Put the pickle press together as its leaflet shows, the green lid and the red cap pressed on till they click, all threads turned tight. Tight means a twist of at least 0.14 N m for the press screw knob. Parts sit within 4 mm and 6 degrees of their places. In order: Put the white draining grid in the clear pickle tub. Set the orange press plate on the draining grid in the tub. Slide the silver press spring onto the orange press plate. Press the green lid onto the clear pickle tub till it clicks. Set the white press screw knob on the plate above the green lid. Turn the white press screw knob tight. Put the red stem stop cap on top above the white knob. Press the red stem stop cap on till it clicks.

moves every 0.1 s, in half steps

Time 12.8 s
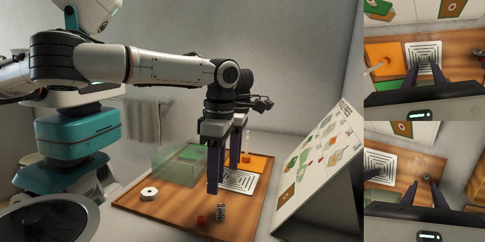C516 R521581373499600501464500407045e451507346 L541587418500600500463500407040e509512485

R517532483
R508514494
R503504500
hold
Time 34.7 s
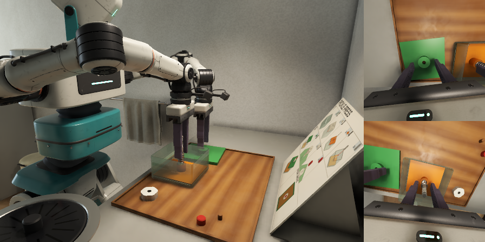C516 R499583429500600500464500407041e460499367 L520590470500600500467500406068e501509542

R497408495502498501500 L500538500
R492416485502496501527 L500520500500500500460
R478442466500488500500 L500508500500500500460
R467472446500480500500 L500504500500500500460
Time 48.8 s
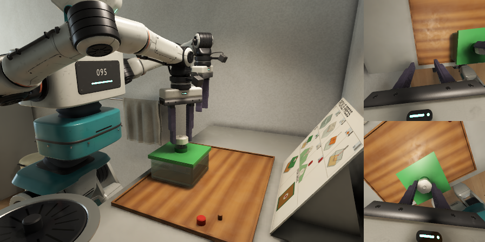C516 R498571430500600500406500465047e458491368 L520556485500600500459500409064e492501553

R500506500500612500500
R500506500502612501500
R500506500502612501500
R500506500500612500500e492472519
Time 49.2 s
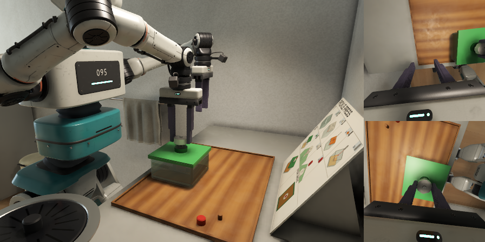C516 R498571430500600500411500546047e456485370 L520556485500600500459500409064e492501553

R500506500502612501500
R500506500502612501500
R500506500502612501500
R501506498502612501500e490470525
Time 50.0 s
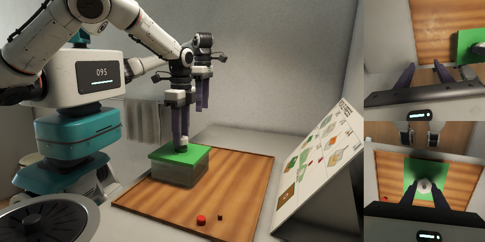C516 R498572430500600500554500584047e451473381 L520556485500600500459500409064e492501553

R501506498500612500500
R501506498500612500500e493488518
R501506498500612500500e499498504
R500506497500604500514
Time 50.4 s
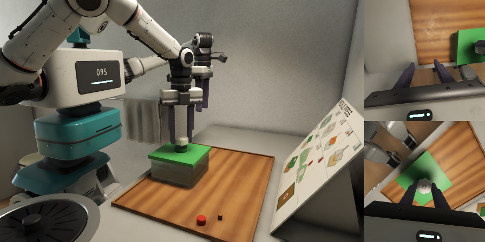C516 R499572430500600500596500527047e449470385 L520556485500600500459500409064e492501553

R500506497500564500500
R498504499500524500500
hold
hold
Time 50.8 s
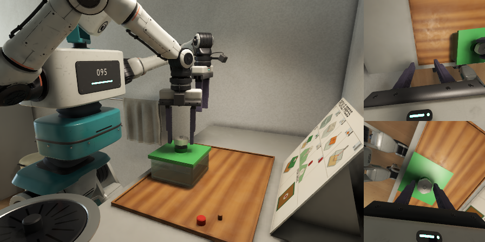C516 R498572430500600500599500488061e448468387 L520556484500600500459500409064e492501553

R502500501
R502500501500492500500
R500498500500454500500
R500496500500412500500
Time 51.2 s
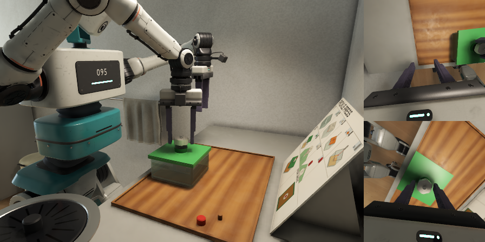C516 R499572430500600500600500503061e449469386 L520556485500600500459500409064e492501553

R500498500500394500500
R500498500500390500500
R500500500500390500500
R500500500500390500500
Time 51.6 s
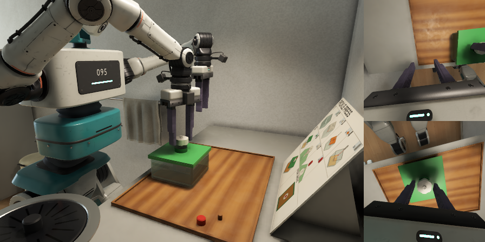C516 R498572430500600500567500575061e452475378 L520556485500600500459500409064e492501553

R501500498501390498500
R500500500501388498500
R500500500500388500500
R500500500500390500500e510526485
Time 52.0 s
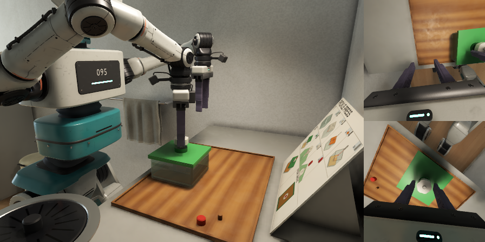C516 R498572430500600500499500600061e455482372 L520556485500600500459500409064e492501553

R500502500500390500500
R498502499500390500500
R500500500500390500500
R500500500500390500500
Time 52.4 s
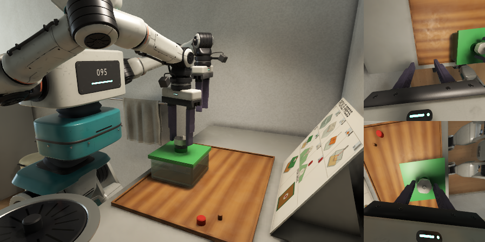C516 R498572430500600500419500559061e457488369 L520556485500600500460500409064e492501553

R500500500500390500500e505520491
R500500500500388500500
R500500500500388500500
R500500500500390500500
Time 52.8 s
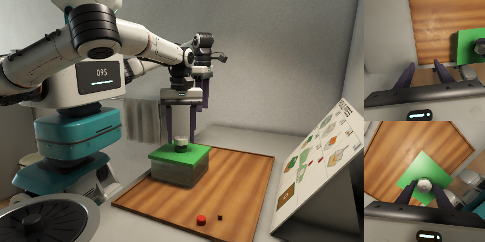C516 R498572430500600500402500479061e458493367 L520556485500600500459500409064e492501553

R500500500500390500500
R500502500500390500500e504516495
R500500500500390500500
R499500502500388500500
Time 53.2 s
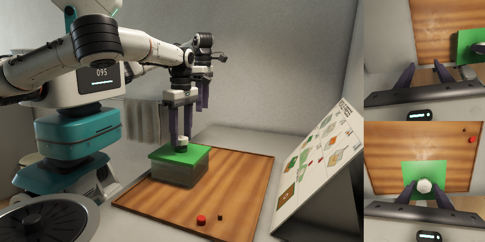C516 R498572430500600500449500414061e459497366 L520556485500600500459500409064e492501553

R500500500500388500500
R500502500500390500500
R502500501500390500500e501512496
R500500500500396500460
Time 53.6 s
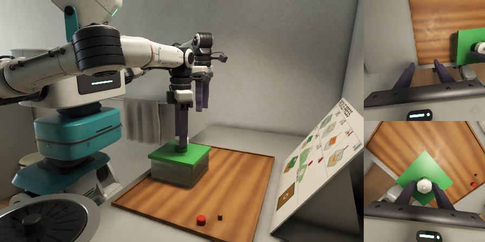C516 R499572430500600500530500405061e460501365 L520556485500600500459500409064e492501553

R500500500500436500460
R500500500500478500460
hold
R500500500500500500460
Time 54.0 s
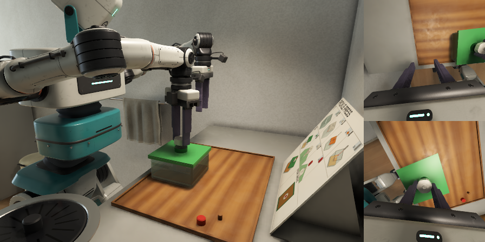C516 R499572430500600500556501417046e460502365 L520556485500600500459500409064e492501553

R500500500500500500490
R500500500500508500490
R500502500500546500490
R500504500500588500500
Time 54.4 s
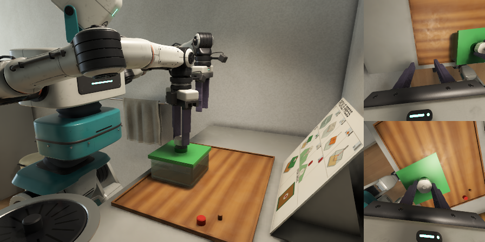C516 R499572430500600500544501410046e460502365 L520556485500600500459500409064e492501553

R500504500500608500500e496482502
R500504500500610500500
R500504500500610500500
R500504500499610502500
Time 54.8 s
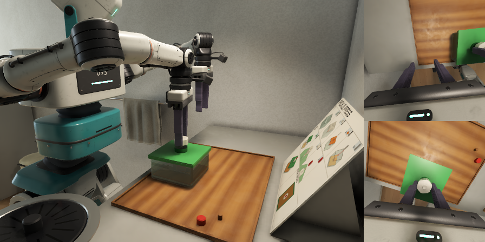C516 R499572430500600501464501407046e460498365 L520556485500600500459500409064e492501553

R500504500499612502500
R500504500500612500500e495478506
R500504500500610500500
R500504500500610503500
